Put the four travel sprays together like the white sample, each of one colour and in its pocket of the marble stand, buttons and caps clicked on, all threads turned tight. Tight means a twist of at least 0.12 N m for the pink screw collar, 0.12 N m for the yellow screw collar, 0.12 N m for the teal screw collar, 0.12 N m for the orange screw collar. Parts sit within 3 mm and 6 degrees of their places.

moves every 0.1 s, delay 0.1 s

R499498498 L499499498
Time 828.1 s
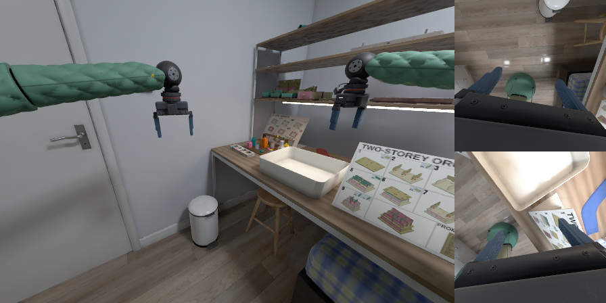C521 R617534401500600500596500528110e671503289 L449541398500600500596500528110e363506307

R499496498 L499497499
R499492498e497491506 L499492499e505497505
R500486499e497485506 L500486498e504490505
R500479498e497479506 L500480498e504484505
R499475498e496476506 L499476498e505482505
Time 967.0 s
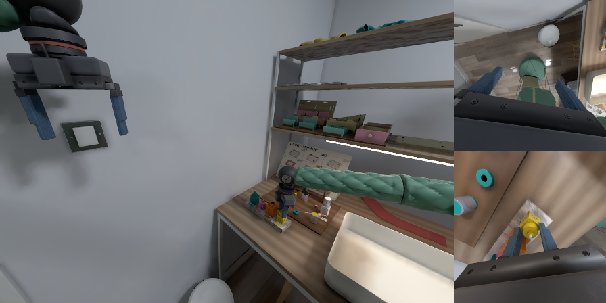C521 R568641399500600500511500401035e668565324 L433520321500600500596500528110e330500257

R499498499500445500500
R499499499500445500500
R499499499500446500500e497499505
R500498499500446500500
R500497499500445500500
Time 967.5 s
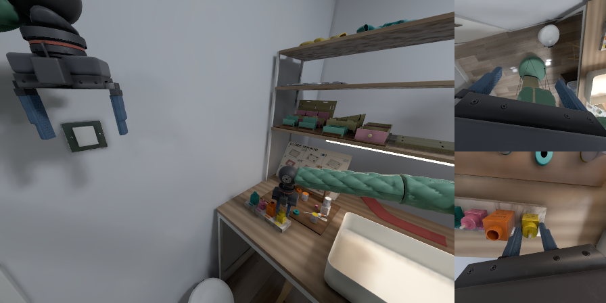C521 R568641399500600500590500455035e668565324 L433520321500600500596500528110e330500257

R500498499500445500500e497500505
R499499499500446500500
R499498499500445500500
R499498499500444500500e497500505
R500498499500445500500
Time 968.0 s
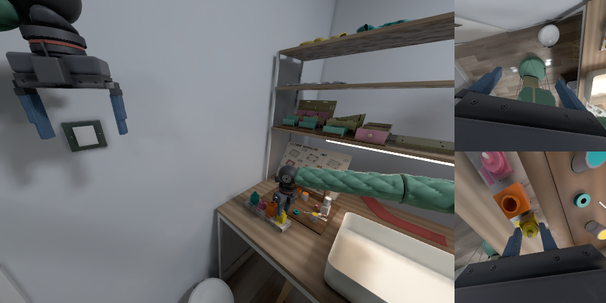C521 R568640399500600500585500552035e668564324 L433520321500600500596500528110e330500257

R500498499500458500500
R499498498501479500500
hold
hold
hold
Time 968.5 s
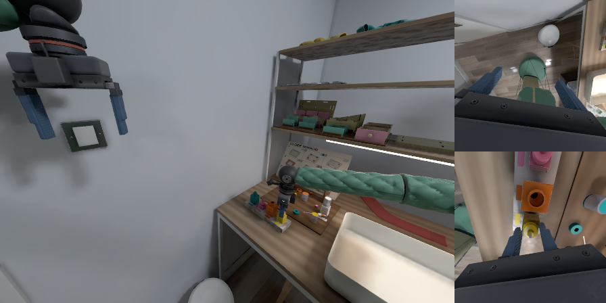C521 R568640399500600500551500586035e669564324 L433520321500600500596500528110e330500257

R500499499500500500486
hold
hold
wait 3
R499498499500512500492
R499498499500534500500e496499506
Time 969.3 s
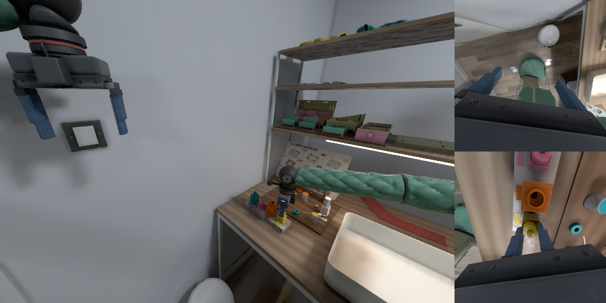C521 R568640399500600500551500586028e669565324 L433520321500600500596500528110e330500257

R499498499500550500500
R499498499500554500500
R499498499500554500500e496500506
R500498499500555500500
R500498499500543500500
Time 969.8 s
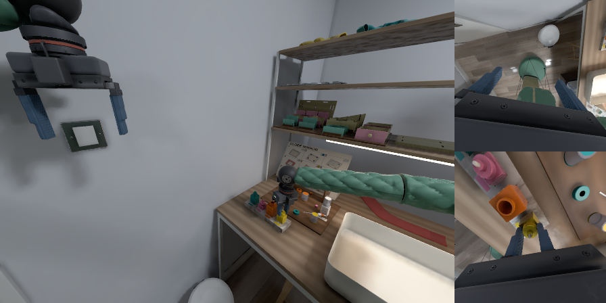C521 R568640399500600500598500521028e668564324 L433520321500600500596500528110e330500257

R500499499500521500500
R499499499500506500500
hold
hold
hold
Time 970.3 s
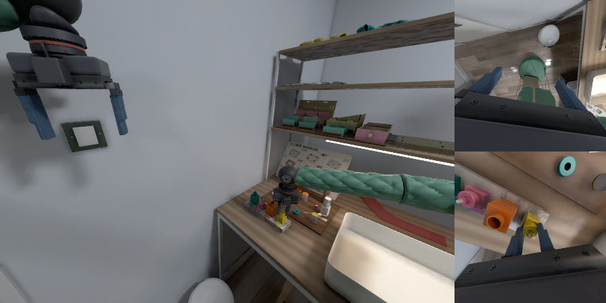C521 R568641399500600500598500482028e668565324 L433520321500600500596500528110e330500257

R500499499500508500490
R500500499500517500500
R500500499500523500500
R500500499500525500500e497499505
R500500499500524500500
R499500499500521500500
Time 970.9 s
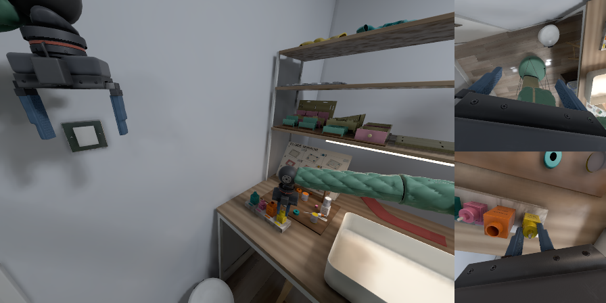C521 R568641399500600500589500454028e668565325 L433520322500600500596500528110e330500258

R499500499500514500500
hold
hold
hold
hold
R500500498500513500500
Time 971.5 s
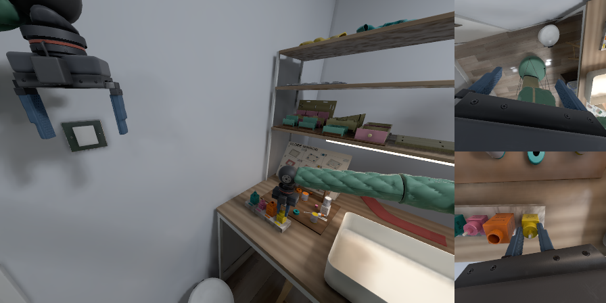C521 R568640399500600500578500437027e668564325 L433520322500600500596500528110e330500258

R500500498500523500500
R500500499500518500500
hold
hold
hold
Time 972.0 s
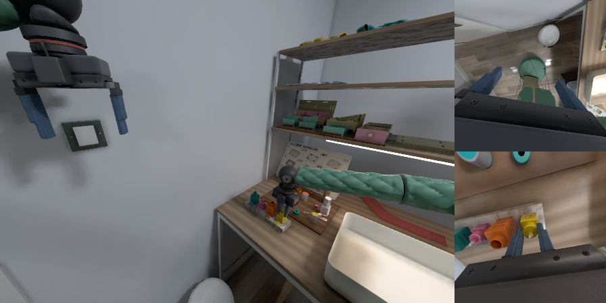C521 R568640399500600500564500423027e668565324 L433520322500600500596500528110e330500258

hold
R500499499500501500510
R500498499
hold
R499499499501502500500
R499499498
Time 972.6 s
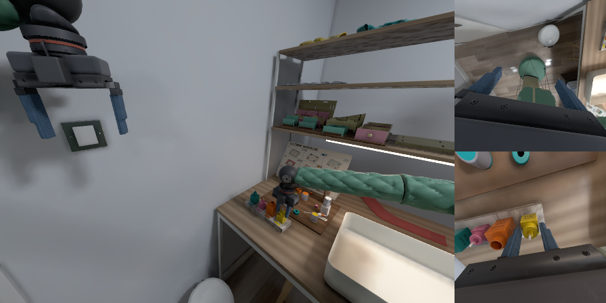C521 R568640399499600499563500422037e668565324 L433520321500600500596500528110e330500257

R499499498
hold
hold
R510496507
R520493515500498499500
R521488515500489500500e501494500
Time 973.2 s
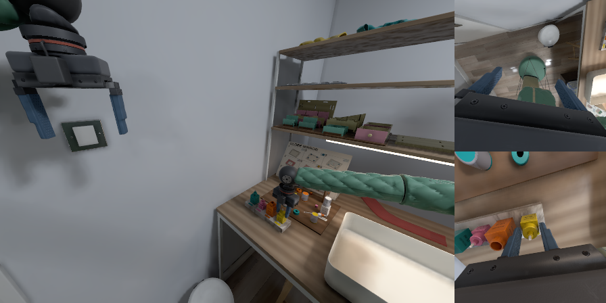C521 R570640400500600500562500422037e669565324 L433520321500600500596500528110e330500257

R516484511500479500507
R511489507500470500500
R509497505500465499500
R509501505500464499500
R509502505500463500500
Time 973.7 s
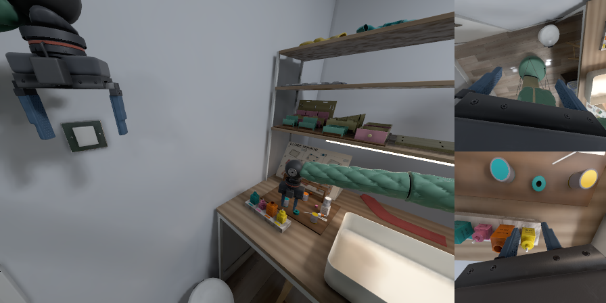C521 R578637407500600500588500453044e670564321 L433520321500600500596500528110e330500257

R509502504500462500500
R508502504501463500500e499499503
R508502504501463500500e498498503
R508501504500463500500
R508501504500463500500
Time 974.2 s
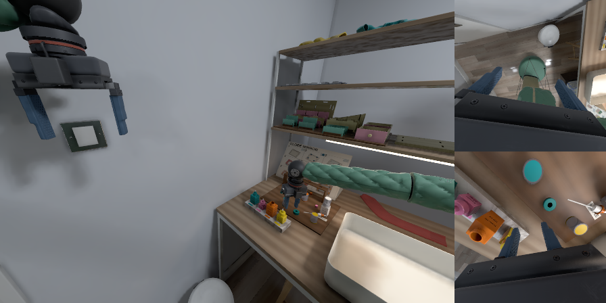C521 R583639409500600500598500519044e671564320 L433520321500600500596500528110e330500257

R508502505500463500500
R509502505500463500500
R509502504500462500500
R508501504501463500500e498498505
R508501505501463500500
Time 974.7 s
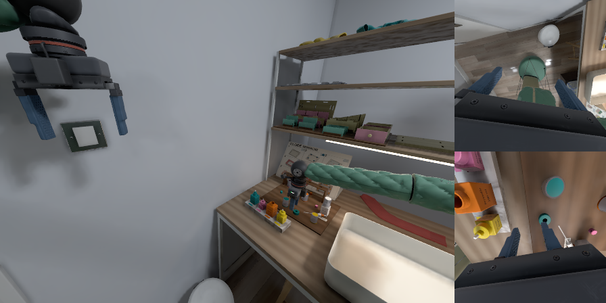C521 R588641412500600499563501577044e672565319 L433520321500600500596500528110e330500257

R508501504500463499500
R509502504500463499500
R509502504500462500500
R509502504500463500500
R507503504501466500500
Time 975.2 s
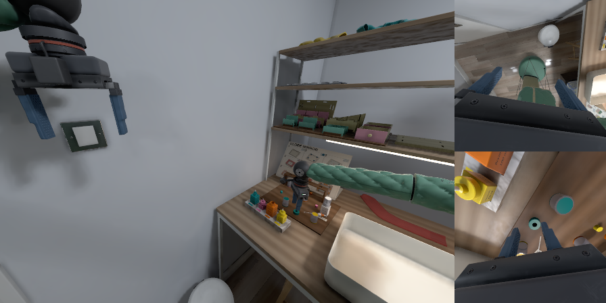C521 R593642415500600499499501600044e672565319 L433520321500600500596500528110e330500257

R506506504501470500500e496500507
R504512502500481500500
R501515500500492500500
R500511499
R500504499
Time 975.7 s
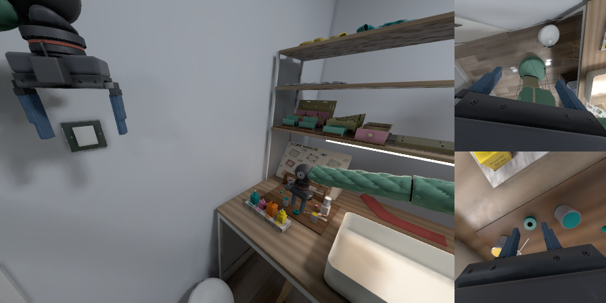C521 R596648417500600499458500591044e671565319 L433520321500600500596500528110e330500257

hold
hold
hold
hold
R498504499
R498509498
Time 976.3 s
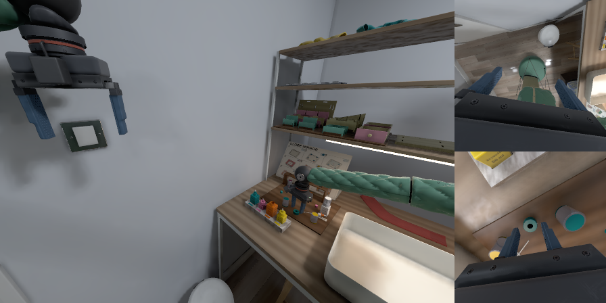C521 R596650417500600500458500591044e671566320 L433520321500600500596500528110e330500257

R499511498
R499509498
R499505499
hold
R500498499
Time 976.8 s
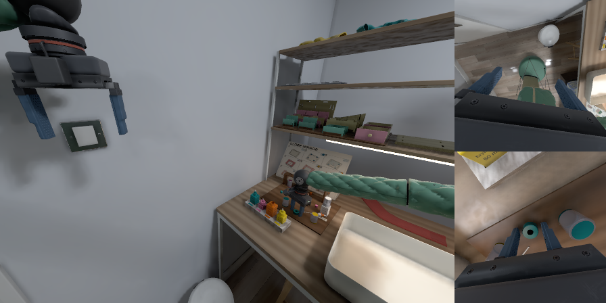C521 R595655417500600500458500591044e671567320 L433520321500600500596500528110e330500257

R500498498500500500479
hold
hold
hold
hold
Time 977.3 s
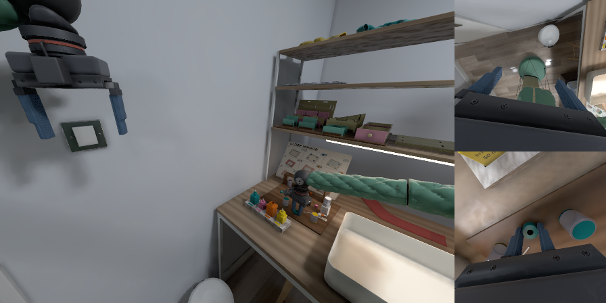C521 R595655417500600500458500591029e671567320 L433520321500600500596500528110e330500257

hold
R496487500501497500492
R491477501501493500500
R479472504500483500500
R467474507500474499500e482493527
R460476510500468499500
R459477510500467500500
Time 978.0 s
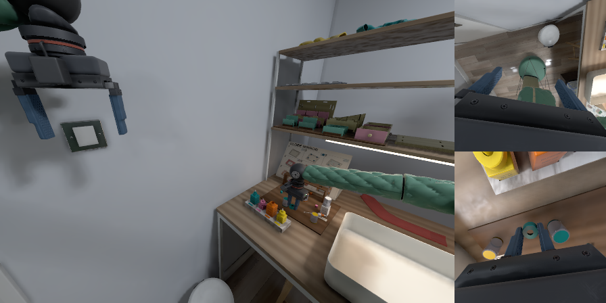C521 R587645419500600500438500578029e668565325 L433520321500600500596500528110e330500257

R459478510500466501500
R459478509500466500500
R459479508500466500500e473494530
R458479509500466500500e472494530
R458479510501466500500e471494529
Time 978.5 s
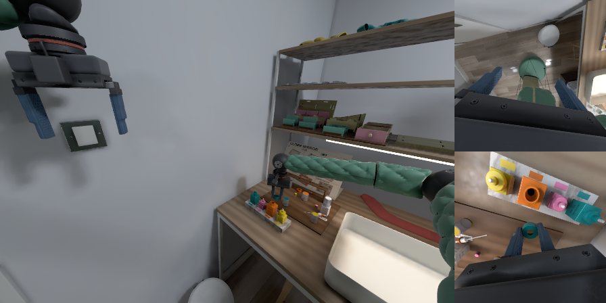C521 R566635424500600500404500527029e657562338 L433520321500600500596500528110e330500257

R459480509501467500500e469494529
R461481509500468500500e471495526
R466485507500472500500e472498524
R476495505500480500500e478500518
R487505502500490500500
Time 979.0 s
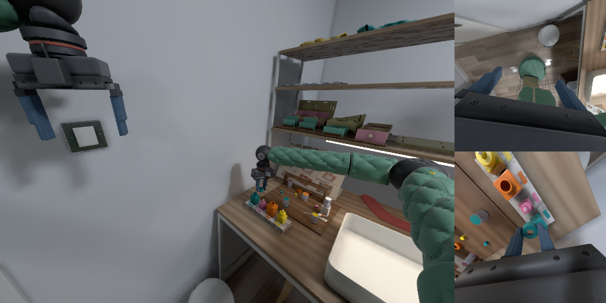C521 R545627430500600500405500469029e644559350 L433521321500600500596500528110e331500257

R495506500500496501500
R498500499
hold
R500499498
hold
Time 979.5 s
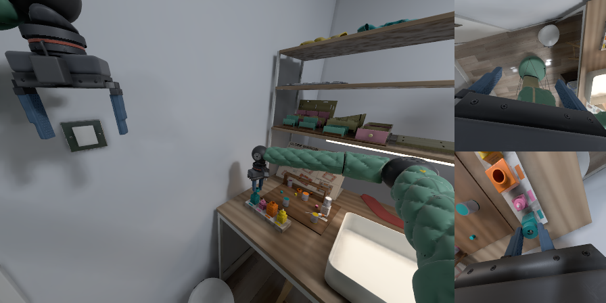C521 R542628430499600500409499459029e641559352 L434520321500600500596500528110e331499257

hold
hold
hold
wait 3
R497499505501500499500
R495500511
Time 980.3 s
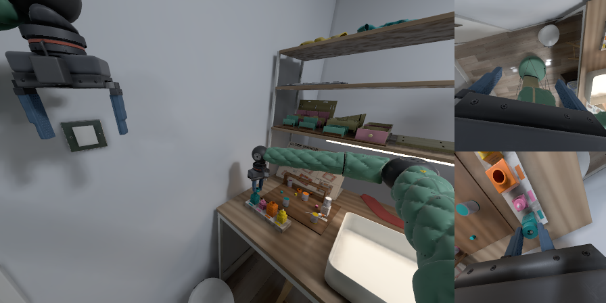C521 R542628430499600500408499460029e642559352 L433520321500600500596500528110e331499257

R496505509
R498510502
R500512499
R500510498
R500508499
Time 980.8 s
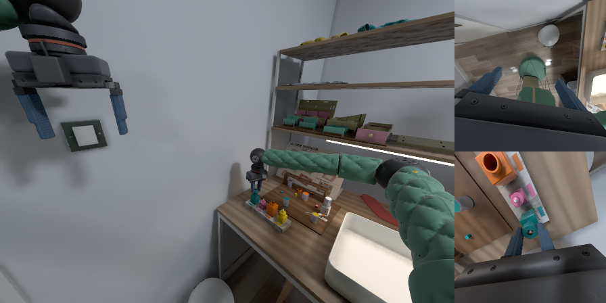C521 R541633434500600501409500460029e639561354 L434520321500600500596500528110e331499257

R499506499
R499503499
hold
hold
hold
R500499499500521500500e494500504
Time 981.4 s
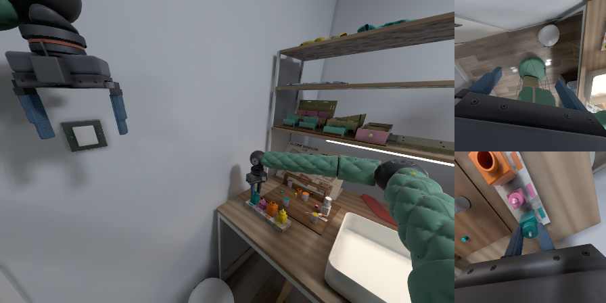C521 R541636434500600500409500460029e639562355 L433520321500600500596500528110e331499257

R499499499500543500500
R499499499500551500500e493502505
R500499499500552500500
R500499499500553500500e494500505 Le501502505
R500499499500553500500
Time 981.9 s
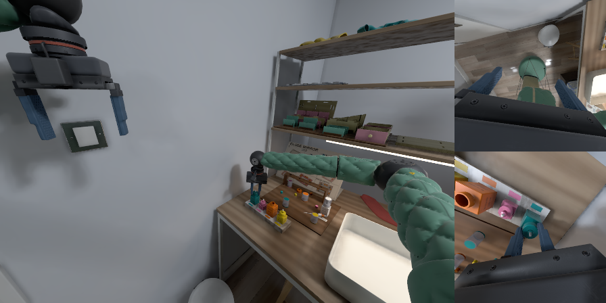C521 R541636434500600500404500526029e639563355 L433520321500600500596500528110e331500257

R500499499500552499500
R500499499500551499500e493501505 Le501503505
R500499499500553499500
R500499499500553499500e494501504
R500499499500552500500
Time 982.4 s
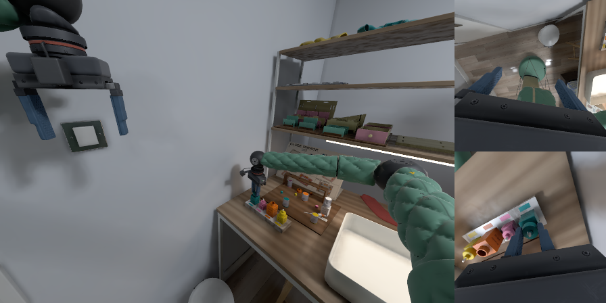C521 R541636434500600500467500594029e639562355 L433520321500600500596500528110e331500257

R500499498500551500500e494501504
R500499498500552499500
R500499498500553499500
R500499499499553500500e492502504
R500499499499552500500
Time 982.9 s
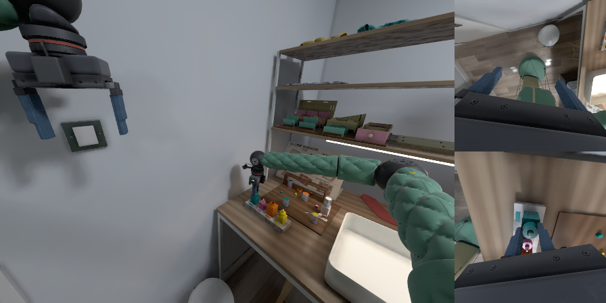C521 R541636434500600500559500581029e639562355 L433520321500600500596500528110e331499257

R500499498500552500500
R499499498500552499500e494501504 Le501503505
R500499498499552500500
R500499499499552500500e494502505
R500499499500552500500
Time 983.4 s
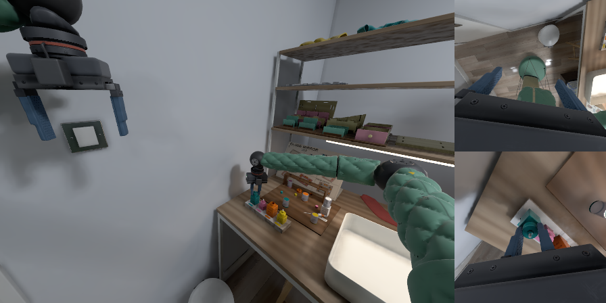C521 R541637434500600500600500497029e639563355 L433521321500600500596500528110e331500257

R499499498500552500500e494501505
R500499498500551500500
R500499499500552500500e494502505
R500499499500553500500
R499499499500553500500e493501505 Le502503505
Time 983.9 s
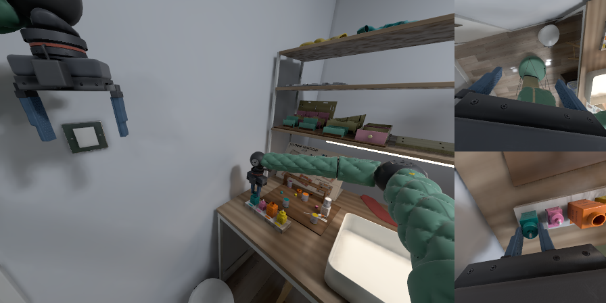C521 R541637434500600500556500417029e639563355 L433521321500600500596500528110e331500257

R500499499500552500500
R500499499500549500500
R500499499500531500500
R500499499500512500500e494499505 Le501503505
hold
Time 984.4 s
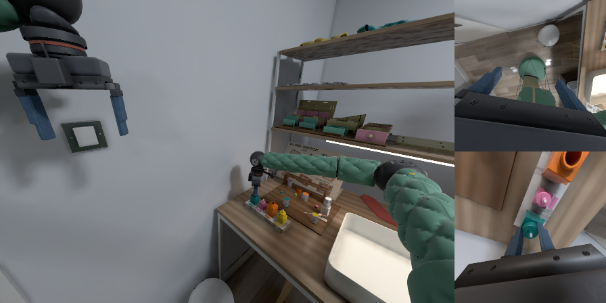C521 R541637434500600500475500403029e639563355 L433520321500600500596500528110e331499257

hold
R499499498500500500510
R499499498500500500508
hold
hold
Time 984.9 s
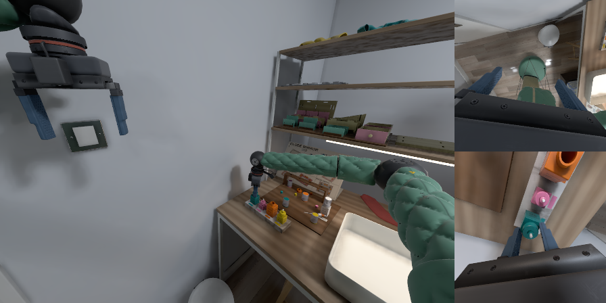C521 R541637434500600500473500404039e638562355 L433520321500600500596500528110e331499257

R499498499501496500500
R499498499501477500500
R500498499500457500500
R500498499500448499500e494501505 Le501503505
R500498499500446500500
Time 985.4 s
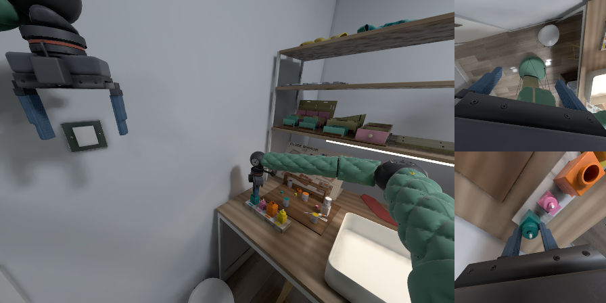C521 R541637434500600500515500401037e639563355 L433520321500600500596500528110e331499257

R499497499500446500500
R499498499500446500500e495502504
R499498499500447500500
R500498499500446500500e494501505
R500499498500445500500
